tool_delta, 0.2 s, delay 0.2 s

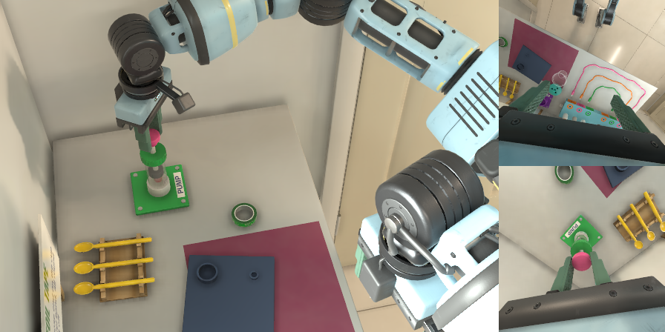R -175 929 808, -1 100 0, -36 0 -93, 30. L 154 720 370, 0 100 0, 41 0 -91, 110. Base. Camera 1087, 0 78 62, 100 1 0

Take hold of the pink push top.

R500499515500501500490 L499499501500500500500 B500500500
